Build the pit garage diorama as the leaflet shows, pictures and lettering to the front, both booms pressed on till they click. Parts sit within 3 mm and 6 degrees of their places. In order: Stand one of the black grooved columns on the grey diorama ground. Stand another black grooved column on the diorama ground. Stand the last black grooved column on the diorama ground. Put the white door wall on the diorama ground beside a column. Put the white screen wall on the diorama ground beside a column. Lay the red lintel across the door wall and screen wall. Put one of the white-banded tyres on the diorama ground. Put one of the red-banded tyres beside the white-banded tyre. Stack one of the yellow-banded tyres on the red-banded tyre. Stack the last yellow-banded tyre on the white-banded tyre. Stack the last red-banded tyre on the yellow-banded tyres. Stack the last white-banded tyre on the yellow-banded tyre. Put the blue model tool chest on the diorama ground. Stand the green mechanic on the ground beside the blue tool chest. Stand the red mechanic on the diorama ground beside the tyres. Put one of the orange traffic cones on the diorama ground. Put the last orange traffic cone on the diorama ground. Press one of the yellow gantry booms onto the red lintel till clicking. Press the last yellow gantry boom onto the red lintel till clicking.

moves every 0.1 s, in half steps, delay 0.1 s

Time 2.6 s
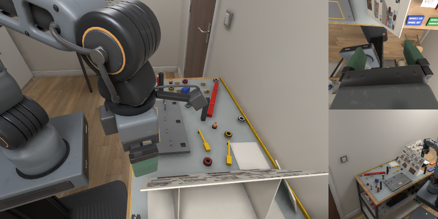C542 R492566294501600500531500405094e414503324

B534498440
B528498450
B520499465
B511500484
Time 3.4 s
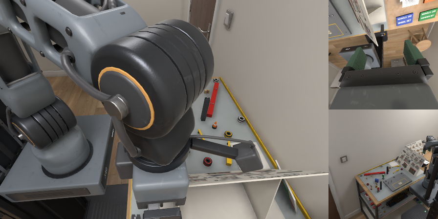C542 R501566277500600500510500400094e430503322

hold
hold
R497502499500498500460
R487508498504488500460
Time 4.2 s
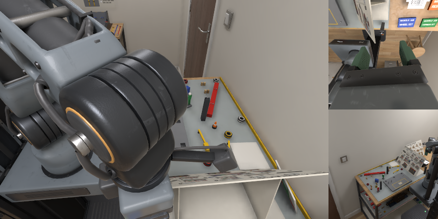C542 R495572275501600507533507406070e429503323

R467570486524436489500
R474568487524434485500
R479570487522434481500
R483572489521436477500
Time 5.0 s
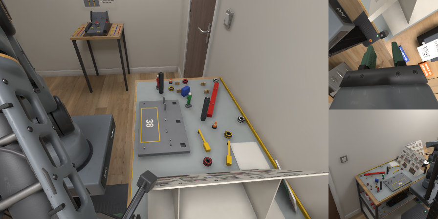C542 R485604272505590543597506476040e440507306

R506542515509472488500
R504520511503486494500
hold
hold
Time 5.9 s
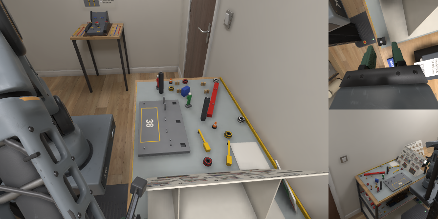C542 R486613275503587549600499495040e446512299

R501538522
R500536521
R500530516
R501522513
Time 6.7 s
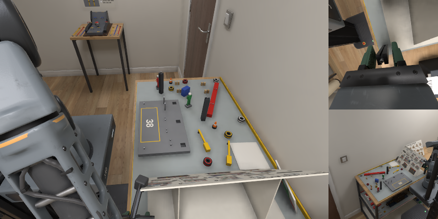C542 R486625282501587549600500498040e450514296

hold
R500500500500500500460
hold
hold
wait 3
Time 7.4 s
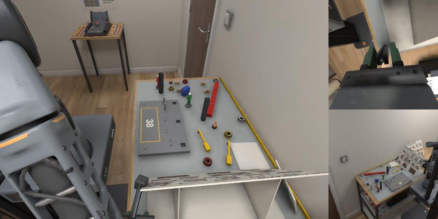C542 R486625282501587549600500498029e450514296

hold
hold
R500488496
R500468491
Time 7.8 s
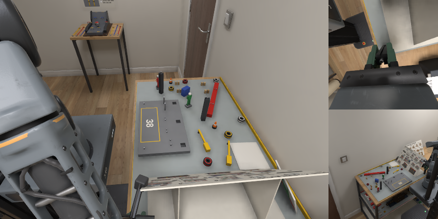C542 R486624282501587549600500498020e450514296

R496442484498500501500
R489414476499498503500
R482402480499498503500
R473408497499498503500
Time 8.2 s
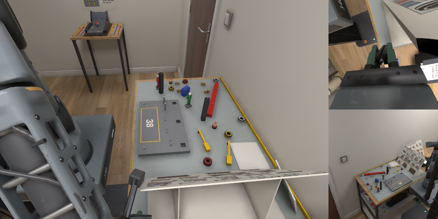C542 R484609278500587549600500499020e445510301

R467424523497498504500
R464440550497498504500
R466460576497496504500
R473482600497496504500
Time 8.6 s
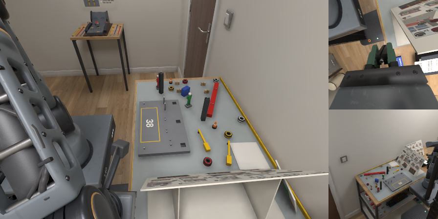C542 R477594285498588547600502500020e434505314

R488500614497496504500
R508514621497496504500
R532522620497496504500
R552528611497496504500
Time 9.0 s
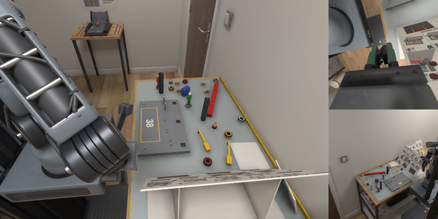C542 R477595309494590544600505503020e423503327

R566532603497496504500
R577534594499498503500
R588532586499498503500
R598530578496498502500
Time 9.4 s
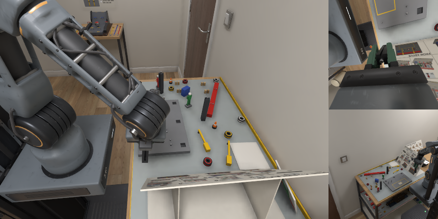C542 R491602331490590541599509506020e430503325

R601534572496498502500
R600540570498498501500
R591546571498498501500
R580548570498498501500
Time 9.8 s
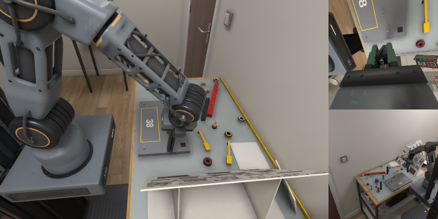C542 R513609346487591539599511508020e451508327

R561542560
R543534545500500500500
R526520527
R511510512
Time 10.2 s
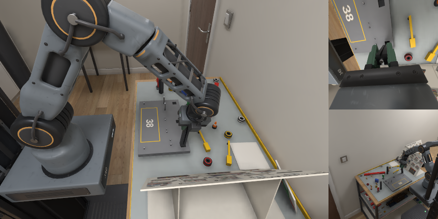C542 R524617358485591538599512509020e466516332

hold
hold
hold
R500502500
R496504502
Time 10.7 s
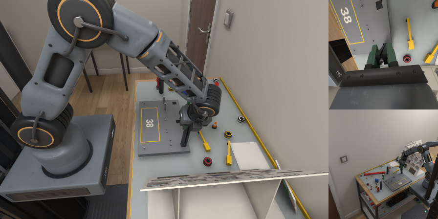C542 R525618358486591538599512508020e468517333

R496508502
R498510501
R502508504
R506504506
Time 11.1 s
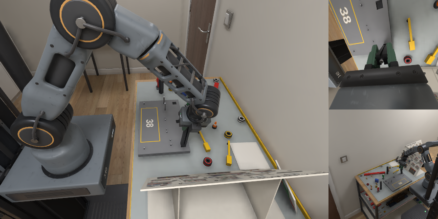C542 R525620359486591538599512508020e468518333

R505502504501500497500
R499504498503500496500
R497504495506500494500
R497506495507500492500
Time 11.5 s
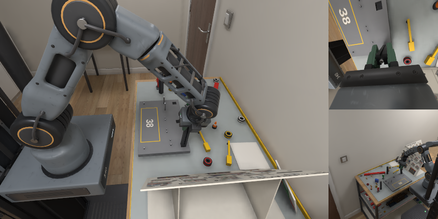C542 R525620359487591539599511509020e469518333

R497504495507500492500
R499504494507500492500
R499506494508500493500
R498504492508500493500
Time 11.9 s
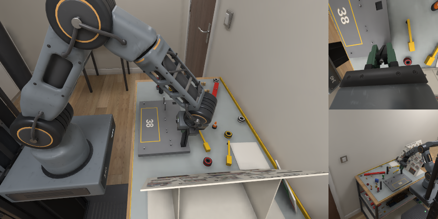C542 R523622358491589545599506509020e468517331

R496504493505500493500
R497504495505500493500
R497506495504500495500
R497506495503500496500
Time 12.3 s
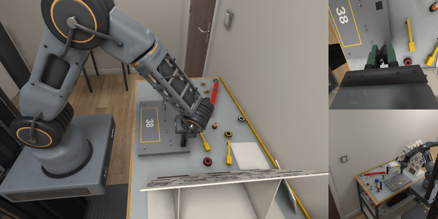C542 R523622357495587548600501509020e467517330

R498506496501500497500
hold
hold
R500500500500500500500
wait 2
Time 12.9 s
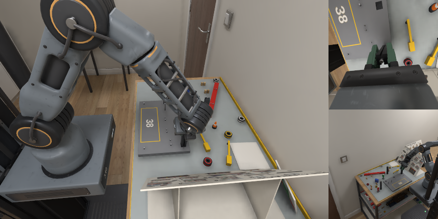C542 R522623356496587550600500509020e468517329

hold
R500500500500500500520
hold
hold
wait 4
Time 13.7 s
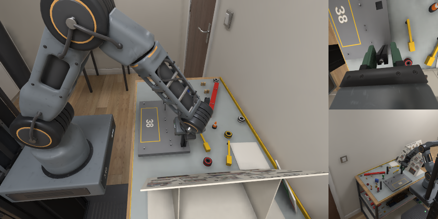C542 R522623356496587550600500509040e468517329

hold
hold
R501488490
R503470480
R503458476
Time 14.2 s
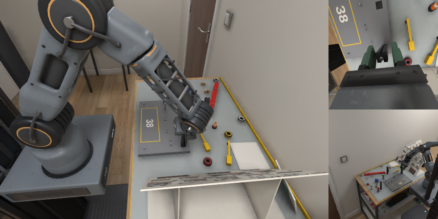C542 R523621355496587550600500509040e467516329

R502454474498500501500
R506456483496500500500
R511460496496500500500
R523464526488502500500
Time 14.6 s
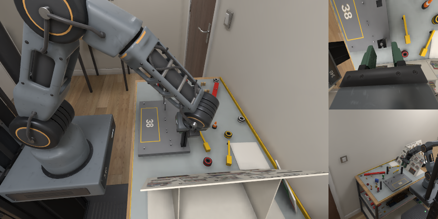C542 R524612351496588548600500509040e462513327

R535468556479502500500
R548474583470504499500
R556486597462506498500
R560504604460508497500
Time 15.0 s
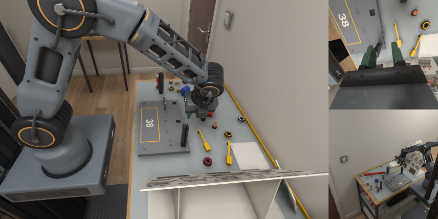C542 R532605364497595532600501507040e461513333

R560520604459508495500
R558522601466506496500
R554514594473504497500
R541510574485504497500
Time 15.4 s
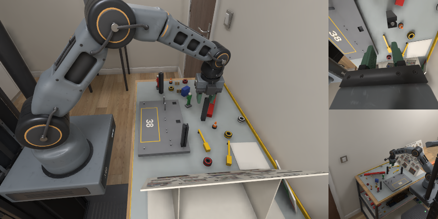C542 R545608386500600504600500502040e472524349

R528508551
R514504526
hold
hold
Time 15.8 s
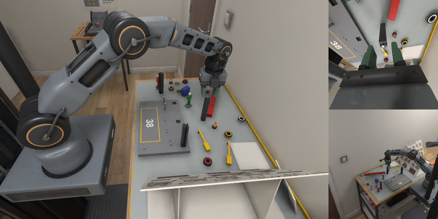C542 R550610396501600500600499501040e478535358

hold
R502516499
R502534499500502500500
R499548498
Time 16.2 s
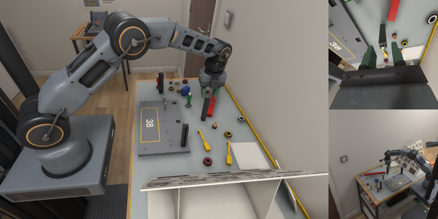C542 R550612396501600500600499501040e478535358

R499550498500502500500
R499546498
R500538500
R500526500
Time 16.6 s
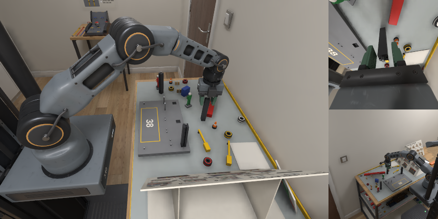C542 R550622396501600500600499499040e481539359

R500518500
hold
R500502500
hold
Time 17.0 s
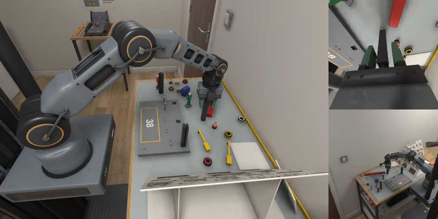C542 R550625396501600500600499499040e482540359

hold
R500500500500500500460
hold
hold
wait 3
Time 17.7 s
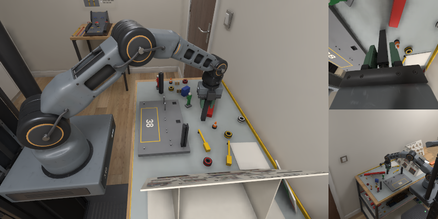C542 R550625396501600500600499499027e482540359

hold
hold
R500496500
R497480499501508502500
R492460498503520501500
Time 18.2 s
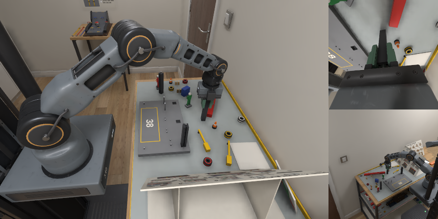C542 R550625396501600500600499499020e482540359

R477450495504538500500
R461452492507556501500
R453466489510566501500
R448484485510568501500
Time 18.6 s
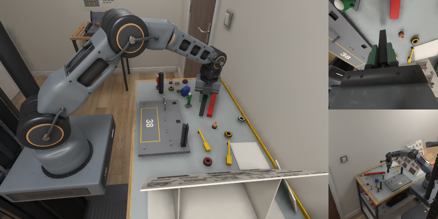C542 R545616395501600503596500472020e476532357

R448498481508570502500
R448504481508570502500
R448508481509570500500
R447508479509568500500
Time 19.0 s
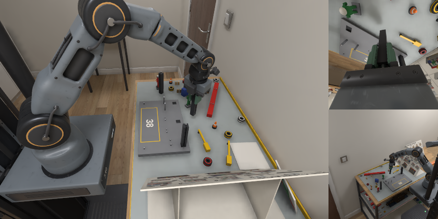C542 R533615391504599510564505423020e466520351

R442508477510566501500
R443508479508562502500
R452510483505550502500
R465514490503534501500
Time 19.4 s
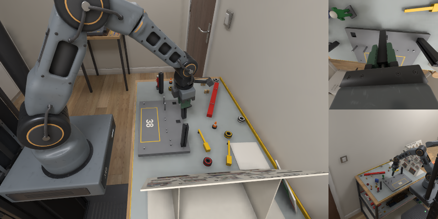C542 R522616387509599513526510404020e459514348

R482510496503516501500
hold
R499500498
hold
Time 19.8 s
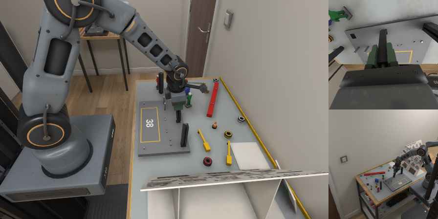C542 R517618385511598514510513401020e456513347

R500500500
R501504502
R500508500
R500510500
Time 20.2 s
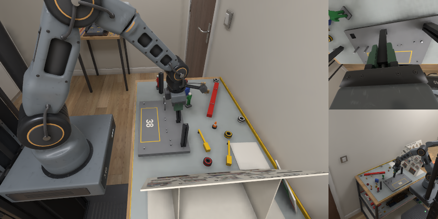C542 R517619385511598514511513401020e457513347

R499510498
R497508495
R496504493
R498502496497500504500
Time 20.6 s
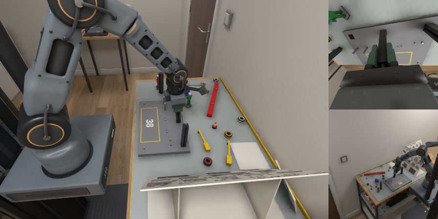C542 R517621385511598514511513401020e457514347

R500502500494502506500
R502504504490500508500
R502506504490500508500
R502508504490500508500
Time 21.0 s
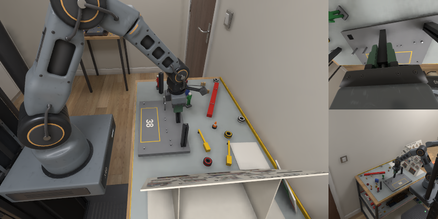C542 R517621385508599511510510401020e459514348

R502508504490500508500
R502508504492500507500
R502508504492500507500
R503506505492500507500
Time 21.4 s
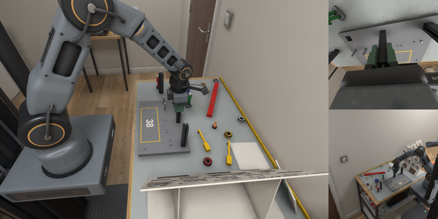C542 R518623387504600505510505401020e462517351

R505506504492500507500
R504506503
R501506502496500502500
R501504502
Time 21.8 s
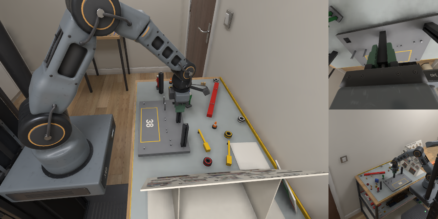C542 R519624388500600501509501400020e464519353

hold
hold
R500500500
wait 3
R500500500500500500520
hold
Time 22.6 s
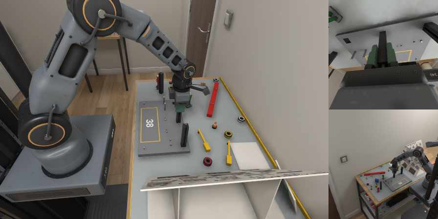C542 R519624388500600500509500400020e464519353

hold
hold
hold
hold
